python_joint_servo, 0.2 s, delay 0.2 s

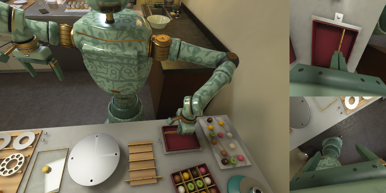R joints 136 52 -94 127 -97 119 -144, 343 -201 284, 0 1 -100, 0 -100 -1, 110. L joints 92 87 -96 125 -125 94 -65, 364 393 44, 0 -2 -100, -97 -26 0, 2. Torso joints 289. Base. Camera 707 243 659, -66 -7 -75, -16 99 4
right.servo_j([2.372, 0.916, -1.633, 2.219, -1.691, 2.074, -2.519])
right.gripper.move(0.110)
left.servo_j([1.610, 1.514, -1.676, 2.178, -2.188, 1.641, -1.131])
left.gripper.move(0.002)
torso.move(0.289)
base.move(0.000, 0.000, 0.000)

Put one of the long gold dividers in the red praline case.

right.servo_j([2.372, 0.914, -1.633, 2.219, -1.690, 2.074, -2.518])
left.servo_j([1.574, 1.493, -1.695, 2.164, -2.215, 1.602, -1.090])
left.gripper.move(0.000)
